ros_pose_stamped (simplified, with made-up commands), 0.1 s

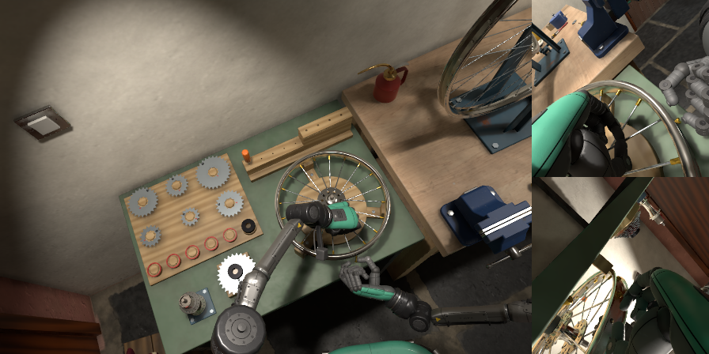R 457 77 75, 97 19 12, -19 98 0, 7, tips 17 31 107, 18 63 108, 6 44 74, -10 40 66, -22 39 59. L 532 86 81, -3 -3 -100, -10 99 -3, 0, tips 18 -38 106, 19 -51 108, 6 -44 65, -10 -43 57, -21 -41 52. Base. Camera 250 218 1181, 40 5 -91, -12 -99 -11
right_pose: {position: {x: 0.4575, y: 0.0773, z: 0.0750}, orientation: {x: -0.063, y: 0.662, z: 0.073, w: 0.743}}
right_gripper: {position: 0.0069}
right_thumb: {thumb_x: 0.0172, thumb_y: 0.0312, thumb_z: 0.1066}
right_index: {index_x: 0.0179, index_y: 0.0628, index_z: 0.1077}
right_middle: {middle_x: 0.0063, middle_y: 0.0435, middle_z: 0.0738}
right_ring: {ring_x: -0.0103, ring_y: 0.0401, ring_z: 0.0658}
right_little: {little_x: -0.0216, little_y: 0.0394, little_z: 0.0591}
left_pose: {position: {x: 0.5317, y: 0.0859, z: 0.0806}, orientation: {x: 0.050, y: -0.998, z: 0.016, w: 0.017}}
left_gripper: {position: 0.0000}
left_thumb: {thumb_x: 0.0177, thumb_y: -0.0380, thumb_z: 0.1062}
left_index: {index_x: 0.0192, index_y: -0.0511, index_z: 0.1080}
left_middle: {middle_x: 0.0064, middle_y: -0.0443, middle_z: 0.0646}
left_ring: {ring_x: -0.0098, ring_y: -0.0427, ring_z: 0.0571}
left_little: {little_x: -0.0212, little_y: -0.0409, little_z: 0.0521}
base: {forward: 0.0000, left: 0.0000, turn_left: 0.000}

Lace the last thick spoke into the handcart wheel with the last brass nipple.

right_pose: {position: {x: 0.4543, y: 0.0769, z: 0.0746}, orientation: {x: -0.063, y: 0.662, z: 0.073, w: 0.744}}
right_gripper: {position: 0.0070}
right_thumb: {thumb_x: 0.0171, thumb_y: 0.0312, thumb_z: 0.1066}
right_index: {index_x: 0.0177, index_y: 0.0629, index_z: 0.1076}
right_middle: {middle_x: 0.0063, middle_y: 0.0437, middle_z: 0.0736}
right_ring: {ring_x: -0.0103, ring_y: 0.0400, ring_z: 0.0658}
right_little: {little_x: -0.0209, little_y: 0.0395, little_z: 0.0597}
left_pose: {position: {x: 0.5315, y: 0.0858, z: 0.0806}, orientation: {x: 0.050, y: -0.998, z: 0.016, w: 0.016}}
left_thumb: {thumb_x: 0.0176, thumb_y: -0.0420, thumb_z: 0.1049}
left_index: {index_x: 0.0200, index_y: -0.0472, index_z: 0.1055}
left_middle: {middle_x: 0.0063, middle_y: -0.0444, middle_z: 0.0647}
left_ring: {ring_x: -0.0099, ring_y: -0.0430, ring_z: 0.0569}
left_little: {little_x: -0.0208, little_y: -0.0409, little_z: 0.0521}
base: {forward: 0.0001, left: 0.0000, turn_left: 0.000}
